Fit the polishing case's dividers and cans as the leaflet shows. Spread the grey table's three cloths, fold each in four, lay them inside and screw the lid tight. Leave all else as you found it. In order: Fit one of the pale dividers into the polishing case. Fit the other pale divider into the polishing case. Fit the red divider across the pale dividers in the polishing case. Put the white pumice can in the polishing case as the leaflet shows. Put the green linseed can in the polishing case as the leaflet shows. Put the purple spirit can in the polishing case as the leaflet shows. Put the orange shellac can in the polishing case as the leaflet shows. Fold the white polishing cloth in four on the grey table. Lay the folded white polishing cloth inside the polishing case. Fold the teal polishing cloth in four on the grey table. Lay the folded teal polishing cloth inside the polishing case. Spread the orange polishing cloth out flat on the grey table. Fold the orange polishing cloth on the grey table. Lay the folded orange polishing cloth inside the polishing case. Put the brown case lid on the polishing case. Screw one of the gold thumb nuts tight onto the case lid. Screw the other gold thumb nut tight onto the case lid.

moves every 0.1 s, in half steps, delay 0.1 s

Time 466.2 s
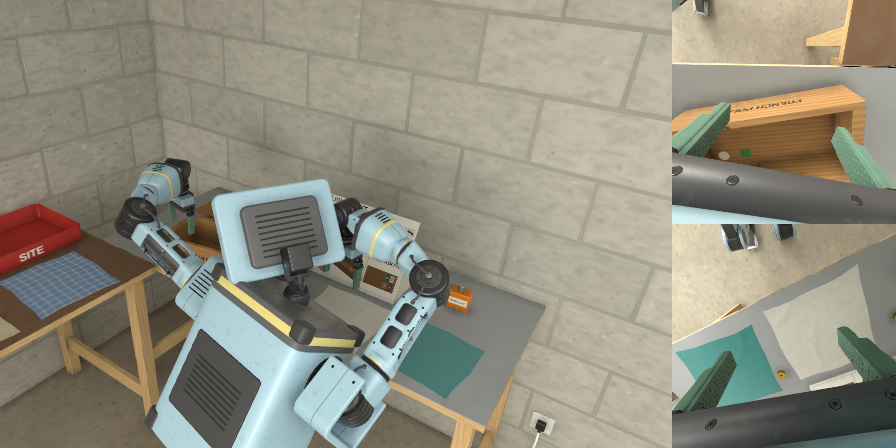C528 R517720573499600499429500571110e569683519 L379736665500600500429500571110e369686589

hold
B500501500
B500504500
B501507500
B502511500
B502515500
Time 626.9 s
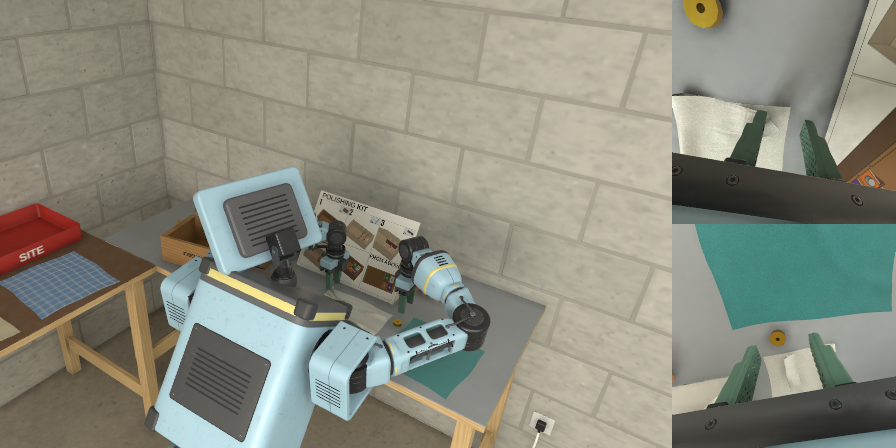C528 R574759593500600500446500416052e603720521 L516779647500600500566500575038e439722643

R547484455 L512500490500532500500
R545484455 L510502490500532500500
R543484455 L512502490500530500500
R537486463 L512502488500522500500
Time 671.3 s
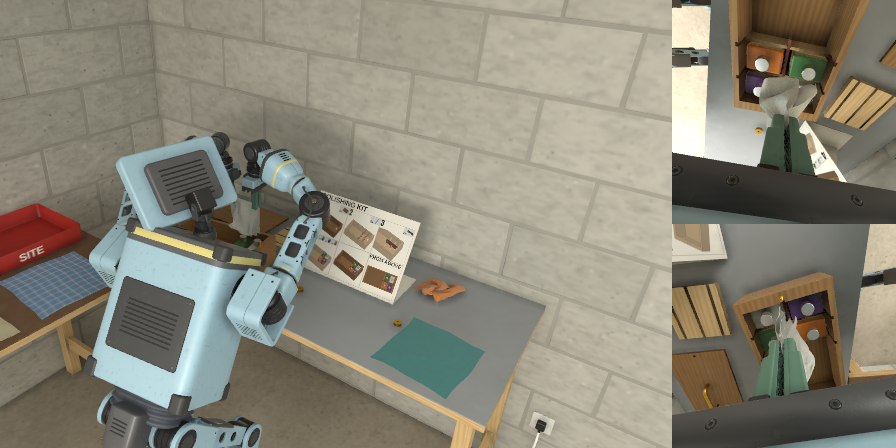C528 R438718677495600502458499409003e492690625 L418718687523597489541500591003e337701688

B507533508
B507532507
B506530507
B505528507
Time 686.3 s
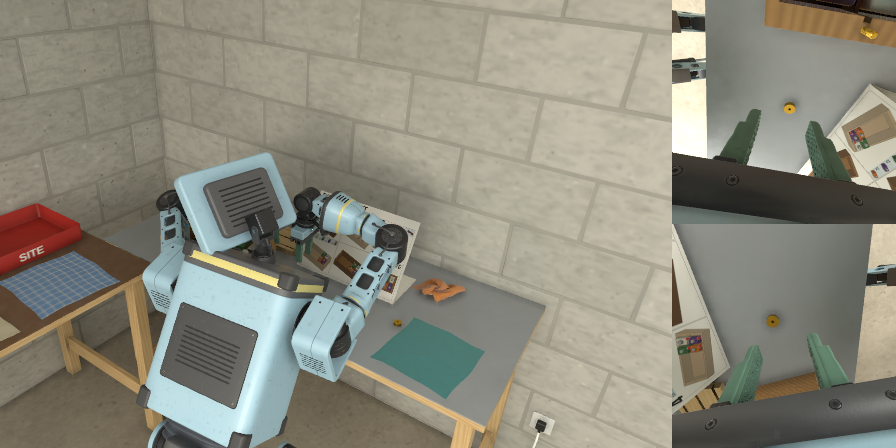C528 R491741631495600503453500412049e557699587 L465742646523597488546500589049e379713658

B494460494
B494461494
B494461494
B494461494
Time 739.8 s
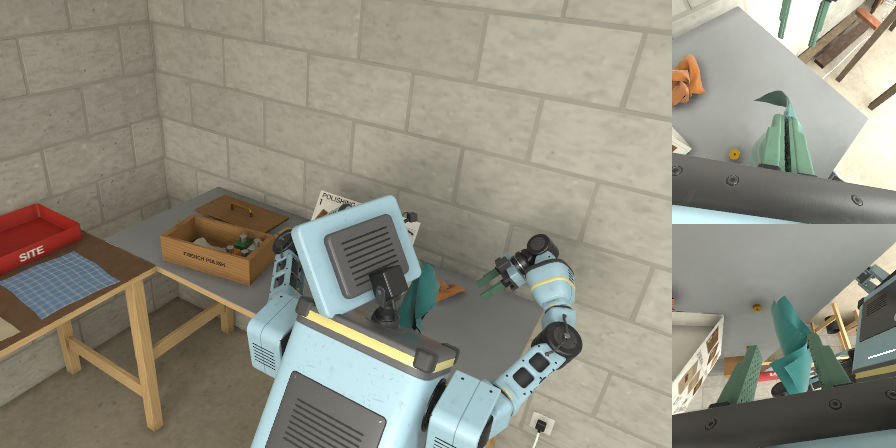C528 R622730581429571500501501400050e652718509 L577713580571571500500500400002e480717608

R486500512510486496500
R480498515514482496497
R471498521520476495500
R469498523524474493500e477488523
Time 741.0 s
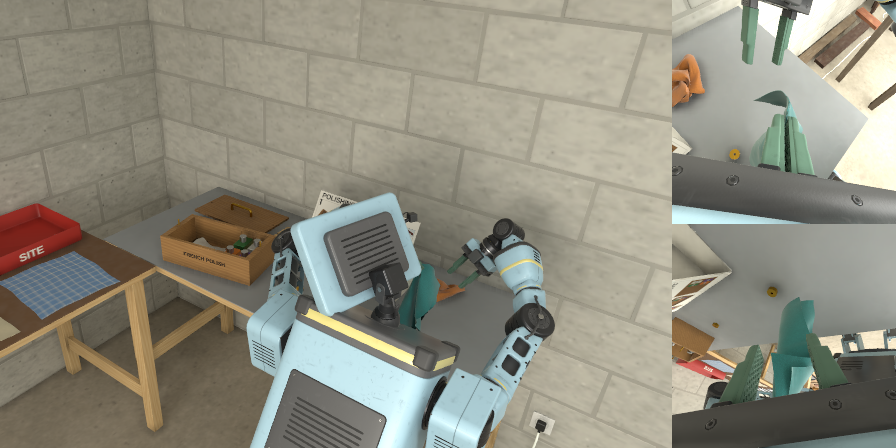C528 R603730594439580499555541427047e637714523 L577713580571571500500500400002e479716608

R472506511518474492500
R472508509518474492500
R472508507518474494500
R470510507518474494500
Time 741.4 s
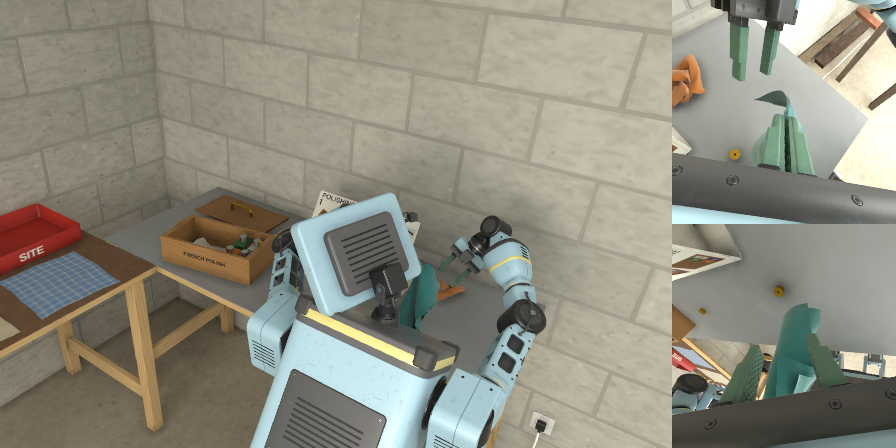C528 R597731597444583499570547446047e633714525 L577713580571571500500500400002e479716608

R472510507518474494500e490498506
R472510507518472494500e488492508
R476506507516476494500e488496508
R478502505514478494500
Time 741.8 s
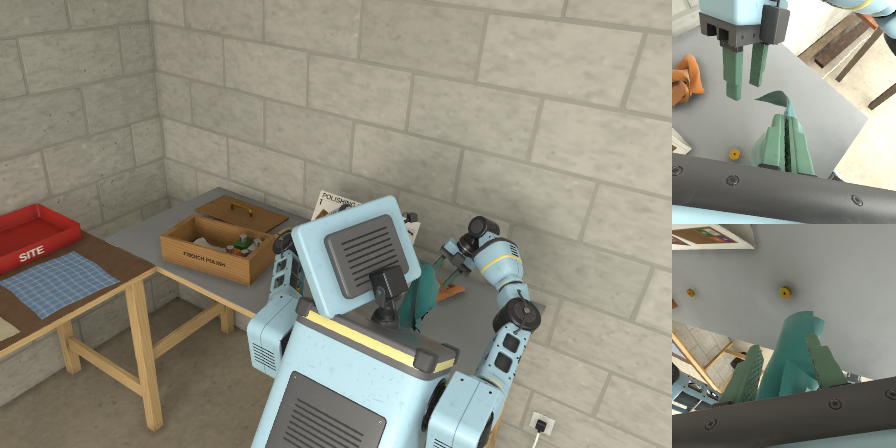C528 R591733598448585500581550468047e630714527 L577712580571571500500500400002e480716608

R482508504512484496500
R488506504508488496500
R494502502504494498500
hold
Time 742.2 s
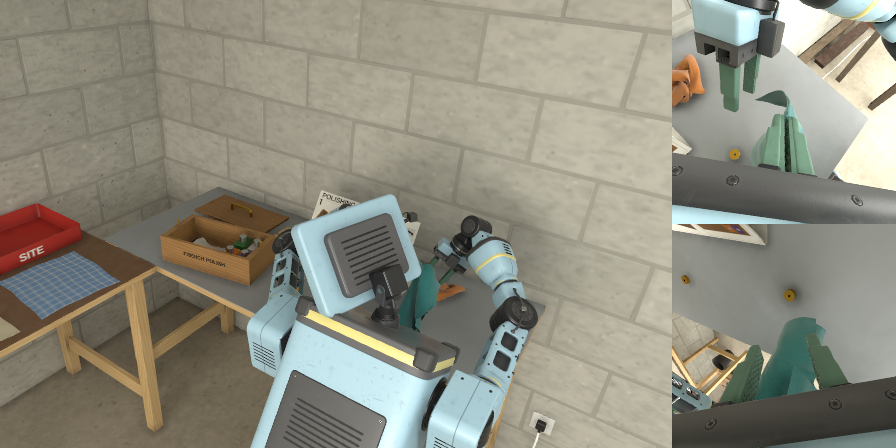C528 R588734599450587500585549479047e629714528 L577713581571571500500500400002e479717608

hold
hold
hold
hold
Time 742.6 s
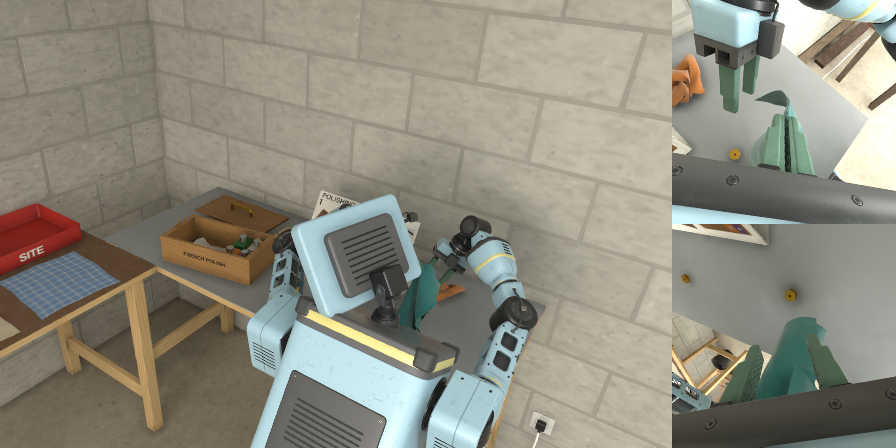C528 R588734599450586500585549479047e629714528 L577713581571571500500500400002e479717608

hold
hold
hold
R500500498
R500500494
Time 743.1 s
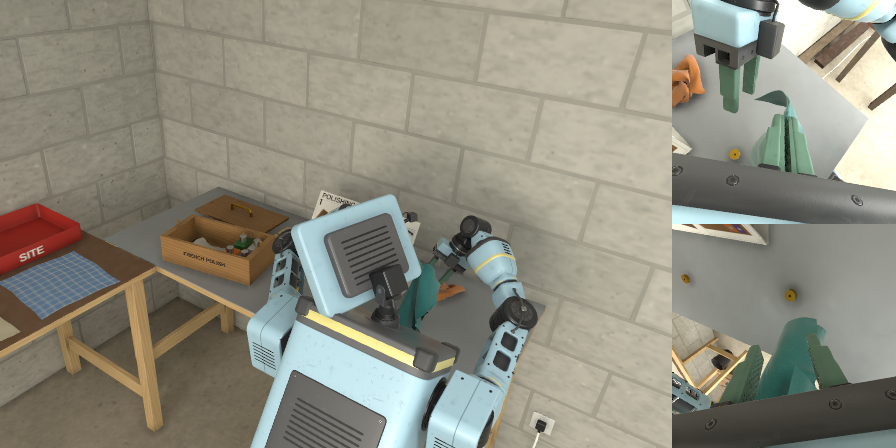C528 R588734599450586500585549479047e630714528 L577713581571571500500500400002e479717608

R498502488
R496502484
R498502482
R499502480
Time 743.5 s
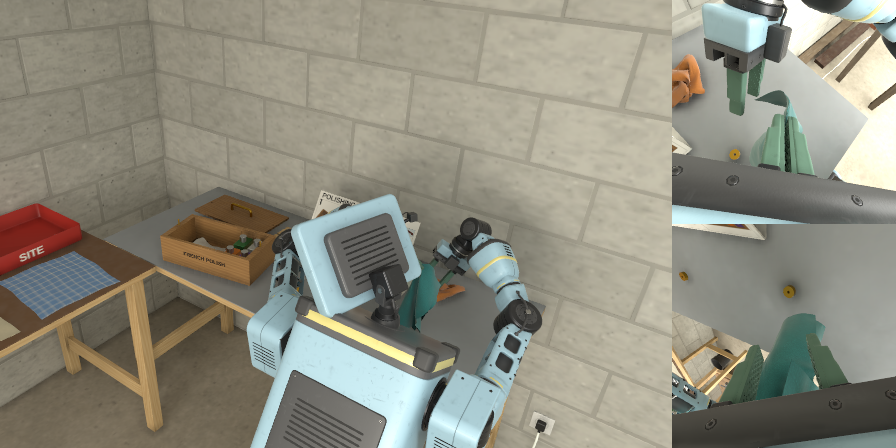C528 R587735596450586500585549479047e633716526 L577713580571571500500500400002e479717608

R497502480
R498502484
R498502488
hold
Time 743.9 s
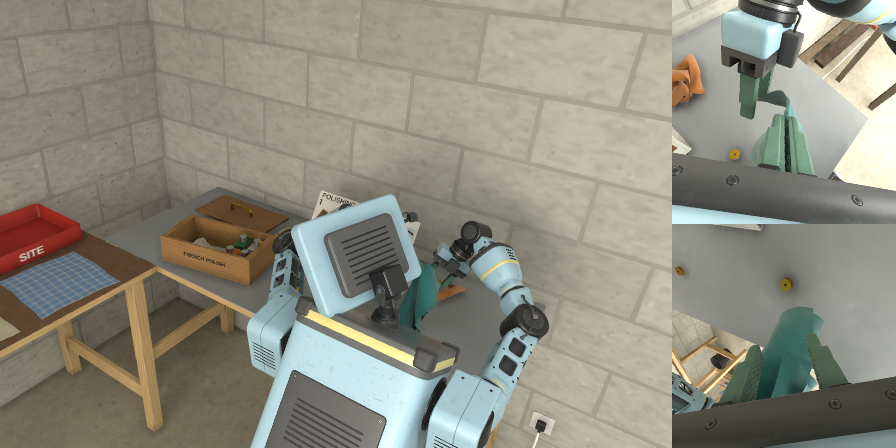C528 R587735592450586500585549479047e636717524 L577713581571571500500500400002e479717608

R500500498
hold
hold
R498500500500500500495
hold
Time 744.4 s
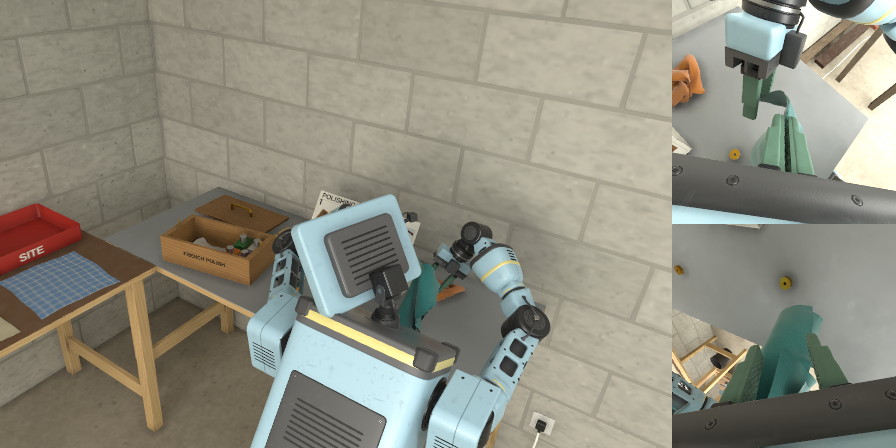C528 R587735592450586500584549479044e637717523 L577713581571571500500500400002e479717608

R500500500500500500495
hold
R500500500500500500495
hold
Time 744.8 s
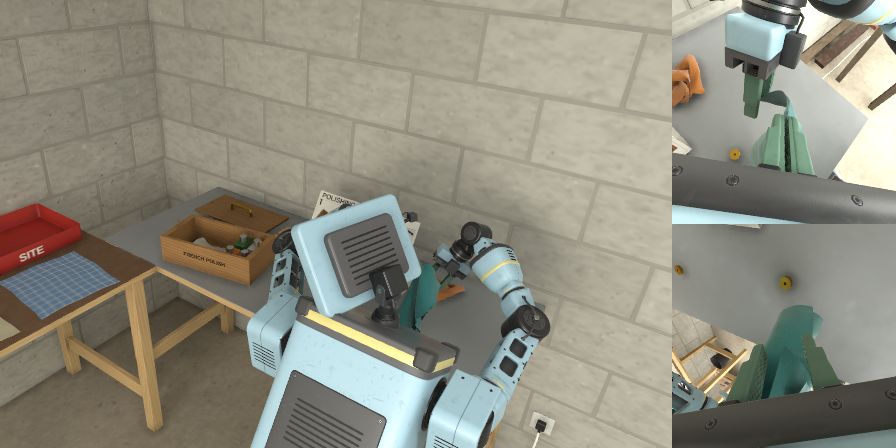C528 R587735592450586500584549479034e637717523 L577713581571571500500500400002e479717608

R500500500500500500495
hold
R500500500500500500495
hold
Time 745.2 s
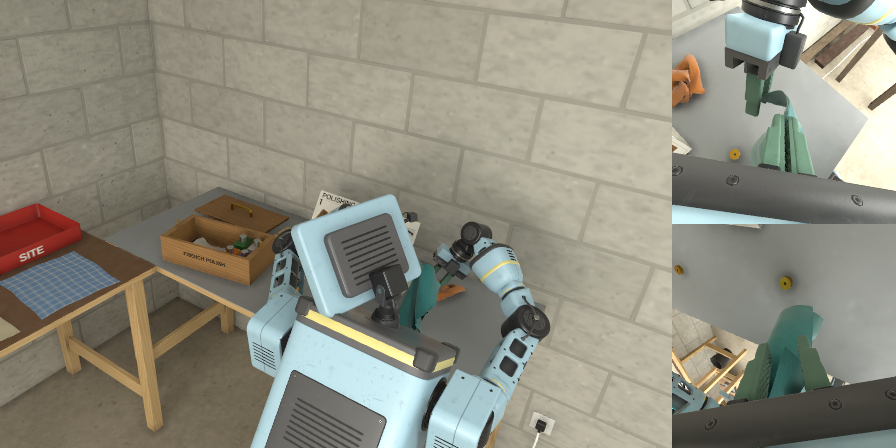C528 R587735592450586500584549479024e637717523 L577713581571571500500500400002e479717608

R500500500500500500495
hold
R500500500500500500495
hold
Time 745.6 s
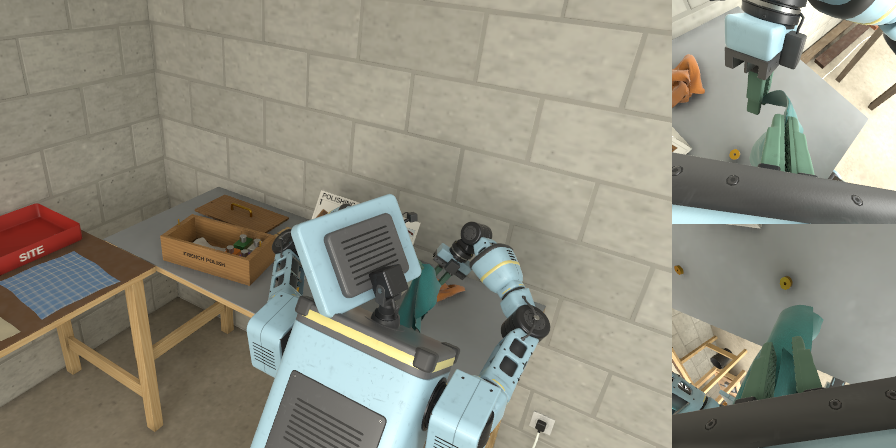C528 R587735592450586500584549479014e637717523 L577713581571571500500500400002e479717608

R500500500500500500496
hold
R500500500500500500497
hold
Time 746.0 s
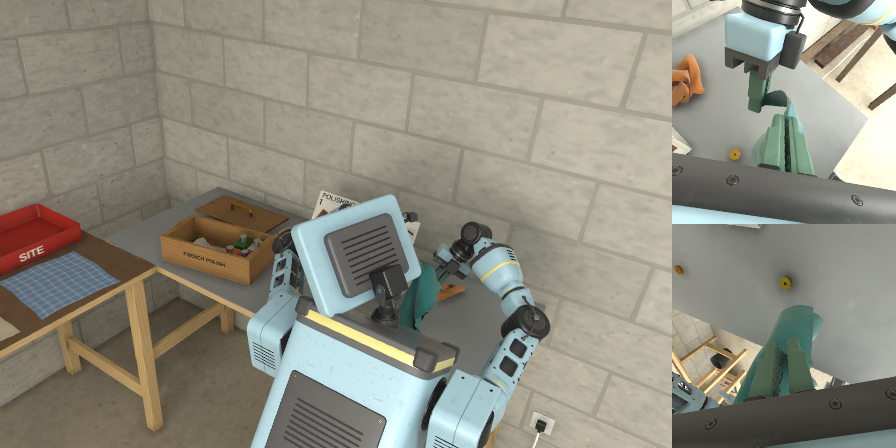C528 R587735592450586500584549479003e637717523 L577713581571571500500500400002e479717608

R500500500500500500497
hold
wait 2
R502496498500500498500
R506490498500500498504
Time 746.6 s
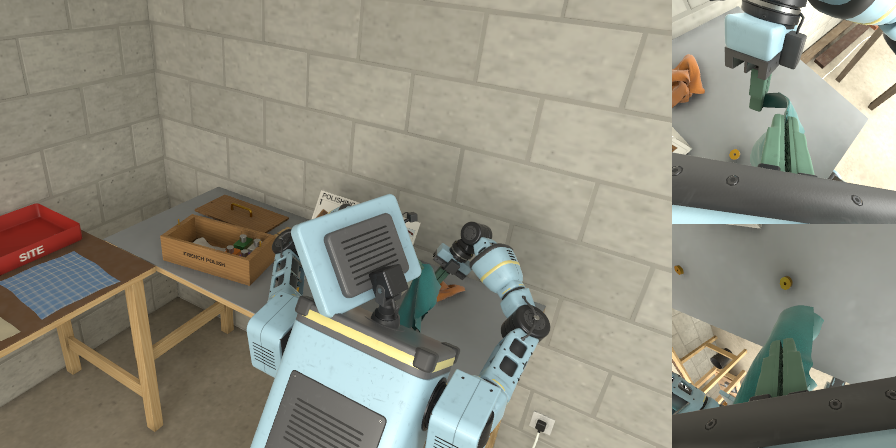C528 R587735592450587500585549479001e637717523 L577713581571571500500500400002e479717608

R510484496500500496500
R514478494500500492500
R520472493500500490500
R522468493500500490500
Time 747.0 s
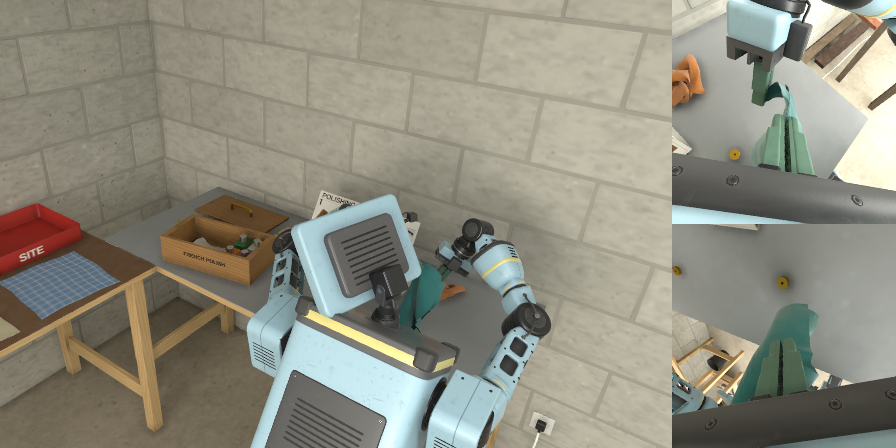C528 R590731591454589501587545479001e636713523 L577713581571571500500500400002e479717608

R522466491500500490500
R520466491500500490500
R520468493498500490500e490464494
R518472492498500490500 L500500500500500500510
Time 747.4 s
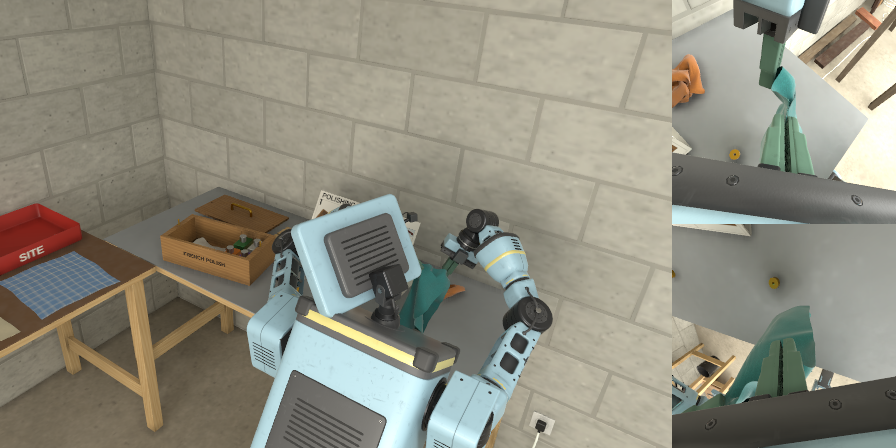C528 R595724589460592501590539479001e635706522 L577713581571571500500500400002e479717608

R516478494500500492500 L500500500500500500506
R512482496500500494500 L500498500500500500512
R506490498 L500500500
R502496500 L500500500500500500514
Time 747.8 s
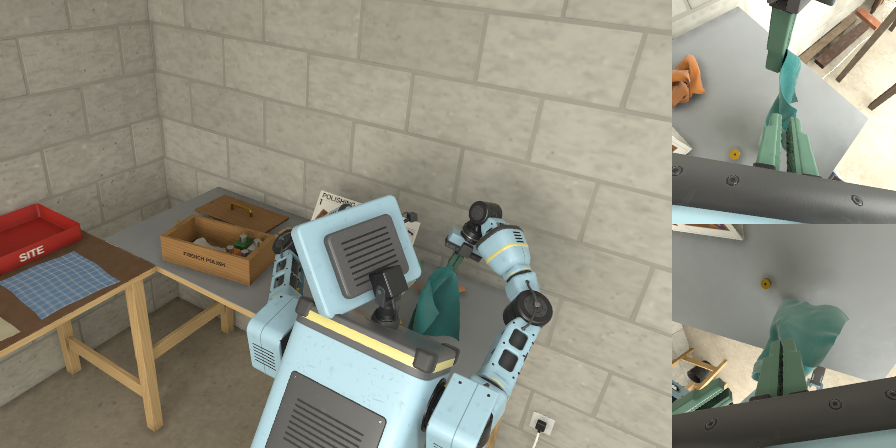C528 R598719588465594500592534479001e634703521 L577713581571571500500500400017e480717608

R502498500502500498500
R502496498504500496500 L500500500500500500508
R504490498506500492500 L494500500
R506484498510502488500 L488498500500500498503
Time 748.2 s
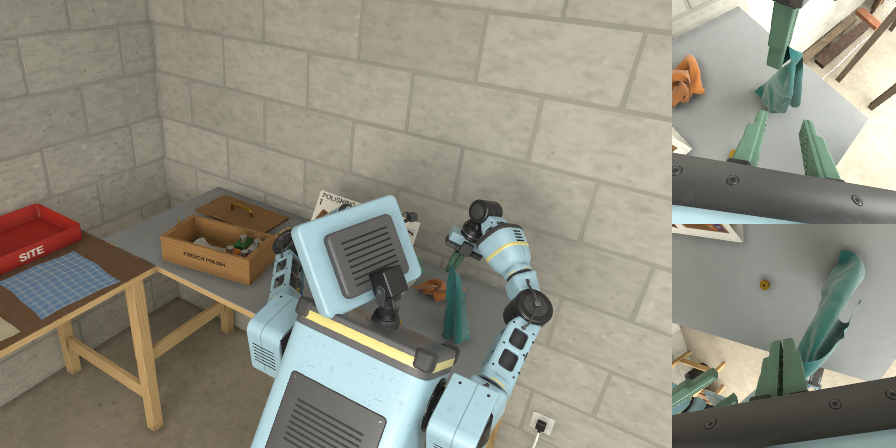C528 R598718587468595503593531480001e634702520 L576713581571571500500500400037e479717608

R508476498516504482500 L480496501500500494500
R512470496523504479500 L472494501500500492500
R514468494525504477500 L466494503500500492500
R512466496523504477500 L468498503500500490500
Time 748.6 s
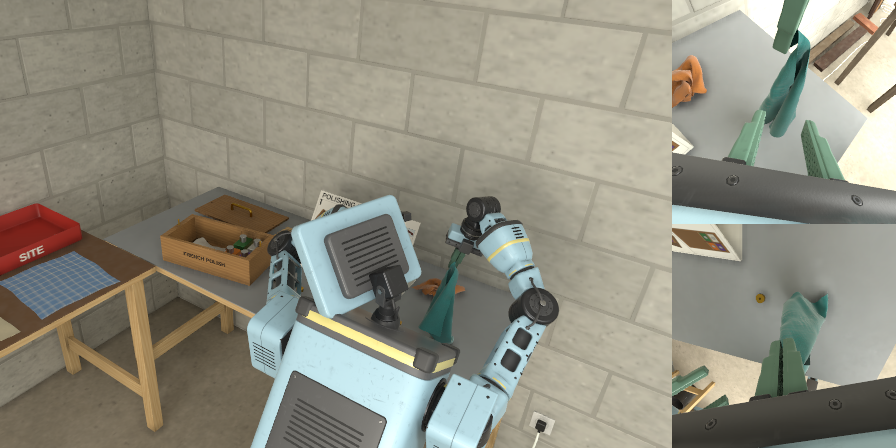C528 R601712587483597519596520481001e637697515 L571711581574567500500500400040e472719608

R512466496523504475500 L474510505500500488500
R512464496525504475500e509470472 L482520506500500488503
R512464496525504479500e511472470 L490530506500500488500
R510464496527504481500e511478472 L496538506500500488500
